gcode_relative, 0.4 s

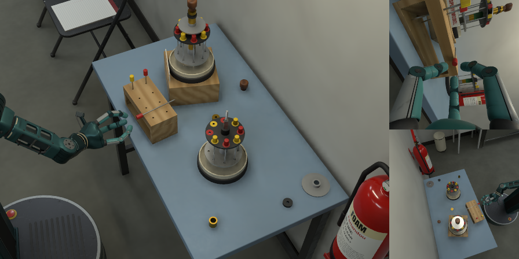R 433 73 102, 95 30 -4, 23 -64 73, 30, tips 0 -23 152, 21 12 152, -20 12 152. Base. Camera 362 -1072 1503, 16 60 -79, 97 -25 1

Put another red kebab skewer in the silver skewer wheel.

G91 G1 X12.4 Y3.0 Z-1.3 A-1.6 B-2.1 C-0.1 S30.5
